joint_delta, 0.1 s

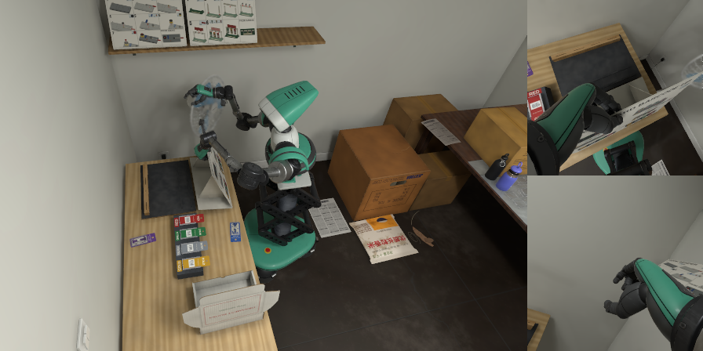R joints 48 34 -2 132 20 -78 23, 551 -254 424, 78 0 -62, 62 0 78, 25, tips 15 19 124, 15 74 126, 7 44 74, -10 40 66, -21 39 60. L joints -50 141 72 105 116 -60 80, 459 -4 263, -42 -52 -74, -87 -2 50, 0, tips 16 -39 124, 23 -51 125, 4 -52 125, -13 -51 121, -27 -48 109. Torso joints 226. Base. Camera 396 1439 1553, -12 -69 -71, -99 11 7

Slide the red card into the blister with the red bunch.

R500500500501500500500501t500500500i500500500m500500499r500500500l500500500 L490506497479503501482500t503473487i497515493m500502499r500502499l500500500 B500500500
